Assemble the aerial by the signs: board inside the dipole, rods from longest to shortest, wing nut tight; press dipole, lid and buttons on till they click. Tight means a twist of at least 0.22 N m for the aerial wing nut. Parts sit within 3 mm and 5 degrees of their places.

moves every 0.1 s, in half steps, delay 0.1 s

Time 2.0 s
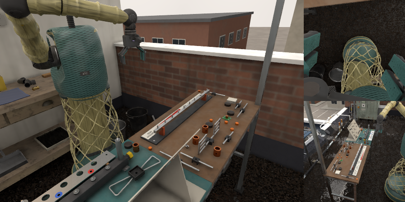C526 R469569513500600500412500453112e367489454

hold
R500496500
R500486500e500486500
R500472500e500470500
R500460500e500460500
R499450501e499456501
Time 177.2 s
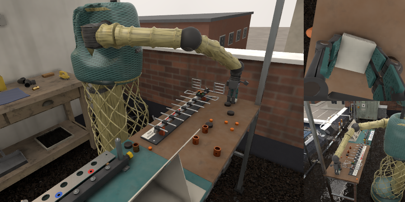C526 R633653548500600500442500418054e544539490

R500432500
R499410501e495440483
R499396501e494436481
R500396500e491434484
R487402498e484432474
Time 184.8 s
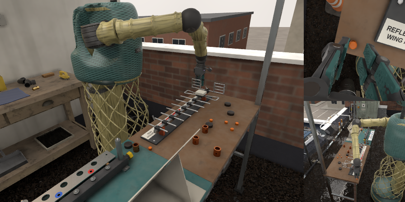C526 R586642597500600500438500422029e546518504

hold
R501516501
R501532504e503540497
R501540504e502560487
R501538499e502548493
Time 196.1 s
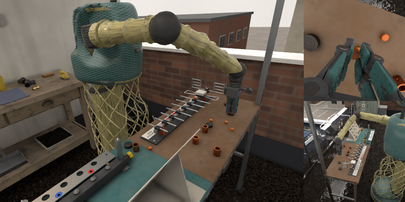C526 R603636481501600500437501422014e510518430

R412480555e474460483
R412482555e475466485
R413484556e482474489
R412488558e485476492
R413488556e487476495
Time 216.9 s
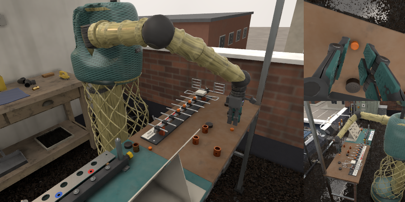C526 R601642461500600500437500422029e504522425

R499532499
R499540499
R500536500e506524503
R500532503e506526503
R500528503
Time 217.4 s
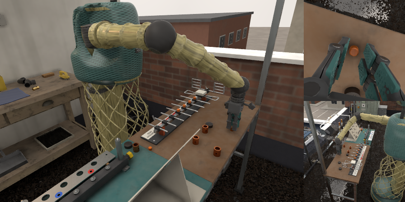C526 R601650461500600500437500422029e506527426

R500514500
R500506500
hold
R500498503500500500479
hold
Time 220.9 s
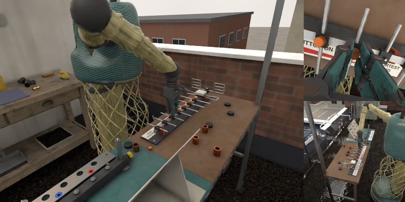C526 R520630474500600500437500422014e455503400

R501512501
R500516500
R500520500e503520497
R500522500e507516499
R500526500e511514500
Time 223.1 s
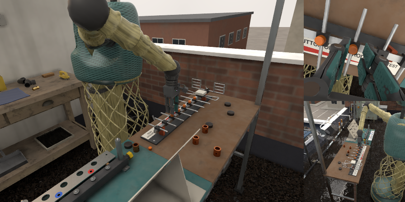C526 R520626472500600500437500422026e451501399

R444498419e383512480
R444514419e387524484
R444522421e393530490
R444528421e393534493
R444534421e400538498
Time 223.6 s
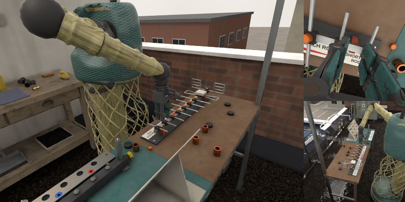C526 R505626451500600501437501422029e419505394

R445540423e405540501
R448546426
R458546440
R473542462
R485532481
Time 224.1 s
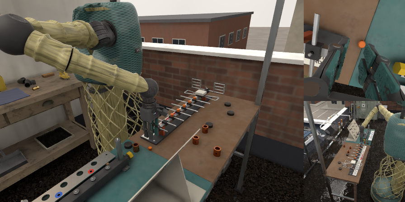C526 R491638431500600501437501422029e396516394

hold
R500502500
hold
hold
R501516501
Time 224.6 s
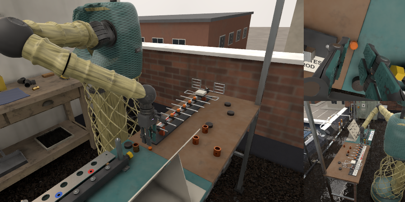C526 R489642428500600500437500422029e395517394

R503532503
R504536502
R501534501e523508495
R499532501e516512496
R499528501
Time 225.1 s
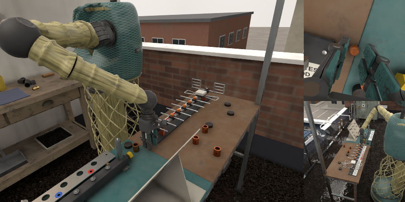C526 R490649428500600500437500422029e401518393

R501516501
hold
R499498501
R499498501500500500479
hold
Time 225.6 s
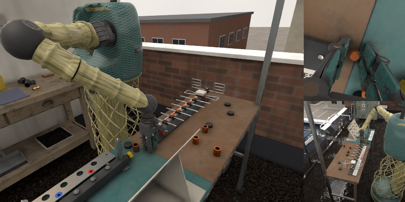C526 R490653428500600500437500422029e403519393

hold
hold
R499496501
R499476501
R503452503
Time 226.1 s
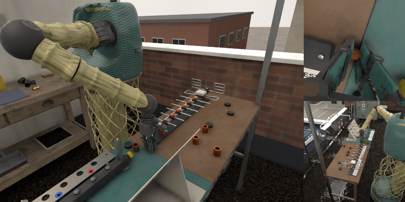C526 R490653428500600500437500422014e403519393

R512432516
R524422529e496478504
R538428544e524472499
R547442557e561464498
R556456566e585460498
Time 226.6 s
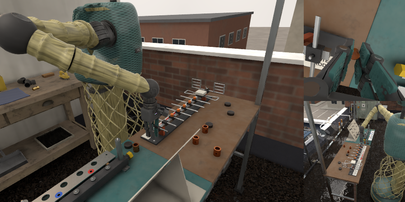C526 R494635434500600500437500422014e400514394

R561466572e598464499
R560478573e605468504
R557488570e602476507
R546498556
R534504539
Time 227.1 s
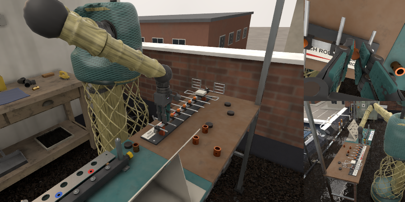C526 R509627453499600500437499422014e428504395

R518504522
hold
hold
R500500500
hold
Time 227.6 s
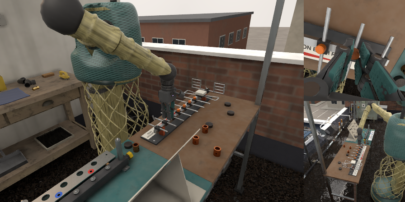C526 R514628458500600500437500422014e436503396

hold
R484506512
R471512522
R480514516
R493512507
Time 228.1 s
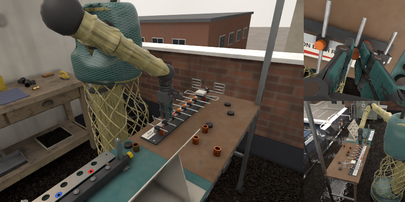C526 R511630461500600500437500422014e436504396

R501512501e503512497
R501512501
R500514500
R500520500
R501522501
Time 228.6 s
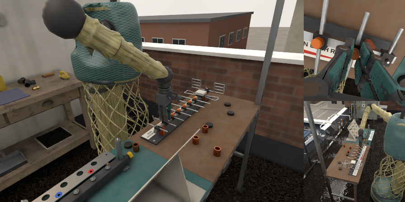C526 R510633461500600500437500422014e437506395

R501526501
R500528500
R501526501
R501512501
R501500501
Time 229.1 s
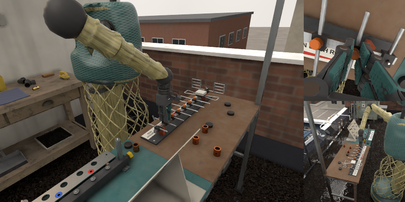C526 R510634461500600500437500422013e438506395

R501498501
hold
R501498501
hold
R501498501500500500512
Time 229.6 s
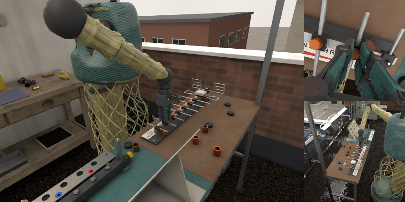C526 R510634461500600500437500422013e438506396

hold
hold
hold
R500494500
R497474500e480492499
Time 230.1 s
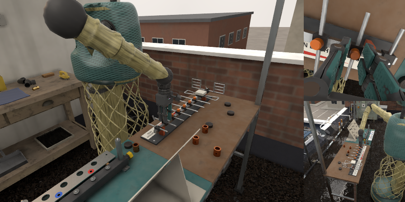C526 R510633461500600500437500422026e438506396

R490458495500500500503e460486499
R466468475500502500500e427496494
R435490454500506500500e390518493
R421508445500510500500e371532494
R420514440500512500500e364542501
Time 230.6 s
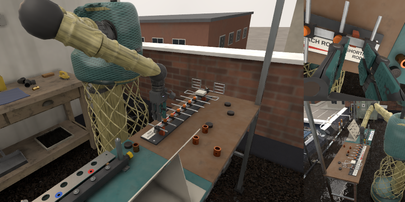C526 R501627454501600500435500424029e421505394

R422518442499512501500e360554507
R423520443499512501500e358564517
R428518449499510501500
R434518452499510501500
R438518454499510501500
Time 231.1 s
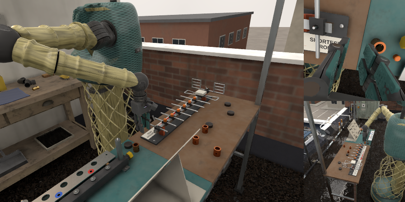C526 R480632438501600500427501431029e382521397

R442518458499508501500
R441520460499508501500e400586554
R438522454499510501500e406572560
R427526445499512501500e401570573
R434526452499510501500e423548561
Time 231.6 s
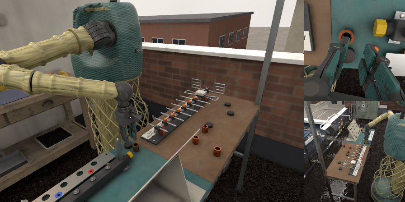C526 R463638425501600501421501438029e351546411

R452522466e455526539
R475514479e478512520
R493504493e494500505
hold
hold
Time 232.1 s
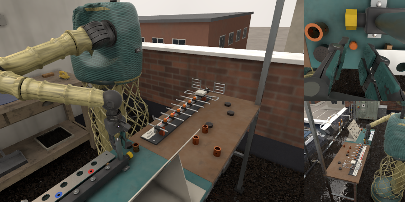C526 R454642418500600500419500441029e338553421

R503530503
R504558502
R506554500
R503534500
R501514501
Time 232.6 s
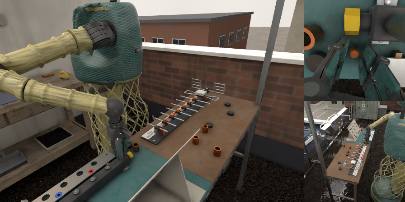C526 R455652418500600500419500441029e343550417

R500506503500500500479
hold
hold
hold
hold
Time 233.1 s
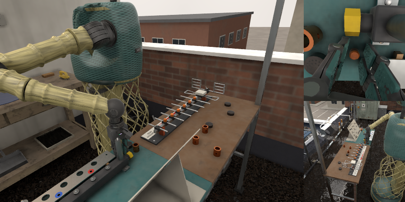C526 R455652419500600499419499441028e344549416

hold
R500502500501500499500
hold
R499498501
R499478501
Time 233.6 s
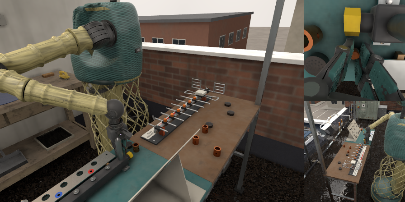C526 R455653419500600500419500441014e344549416

R506452503
R524438514
R546438526
R568448535
R581462540
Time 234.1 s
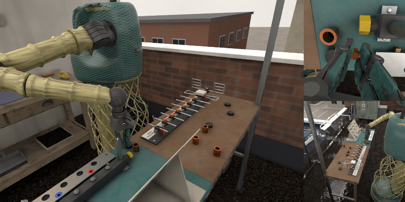C526 R462639422500600500419500441014e345549415

R583468543
R582470544
R585472547e632422448
R586476546e635432460
R586478546
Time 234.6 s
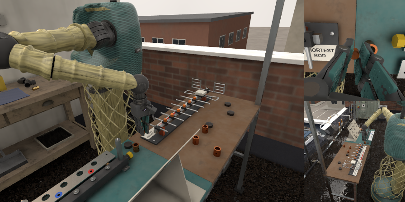C526 R484631435500600499419499441014e377526398

R586480546
R571488538
R551496529
R528498515
hold
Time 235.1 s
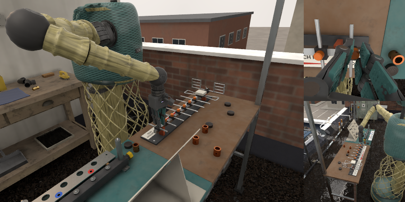C526 R503628445500600500419500441014e409513393

hold
hold
hold
R490504515
R478510526e493510498
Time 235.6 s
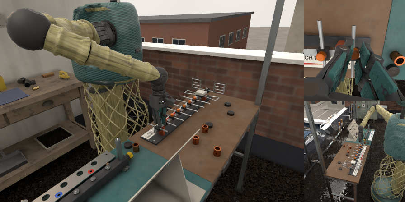C526 R503628445500600500419500441014e411512393

R482512519e496512498
R495512507e501510499
R501512501e508506500
R501512501
R500514500
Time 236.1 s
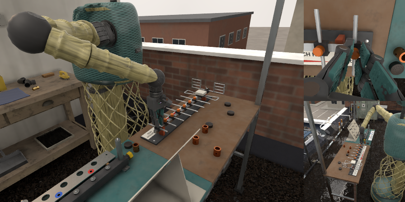C526 R500632448500600500419500441014e411515393

R500520500
R500522500
R500526500
R500528500
R501524501
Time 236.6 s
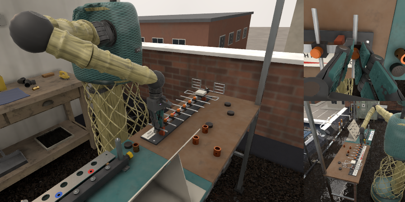C526 R500633448500600500419500441014e412515393

R501512501
R501500501
R501498501
hold
hold
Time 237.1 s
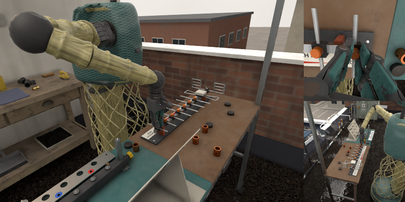C526 R500633448500600500419500441014e412515393

R501496501500500500512
hold
hold
hold
R500486500
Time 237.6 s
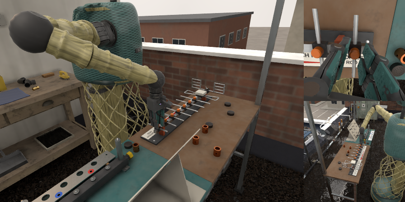C526 R500633448500600500419500441026e412514393

R500464500e477494502
R504438499500500500540e472488505
R510418493500500500540e471480507
R520408487500500500540e474474508
R528410480500500500529e483472508
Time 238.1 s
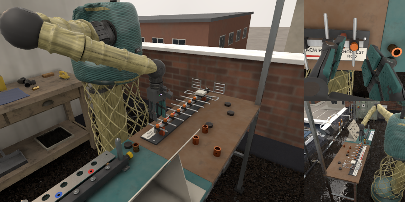C526 R501618447500600500419500441054e406511394

R528432477e494476505
R525464480e508482503
R517488487e511490500
R509498495e508498500
hold
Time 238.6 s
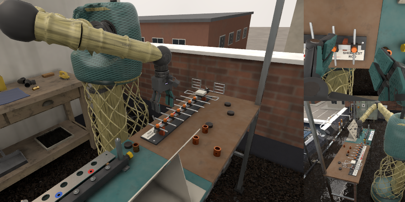C526 R507605442500600500419500441071e404506395

hold
hold
hold
hold
hold
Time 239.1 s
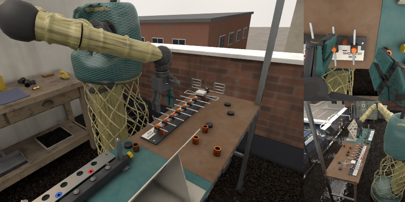C526 R507605442500600500419500441071e405506395

hold
hold
hold
hold
hold
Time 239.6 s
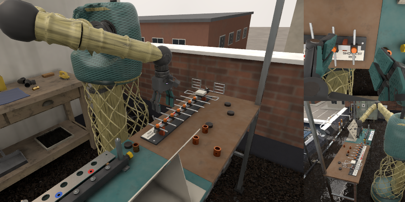C526 R507605442500600500419500441071e405506395

done
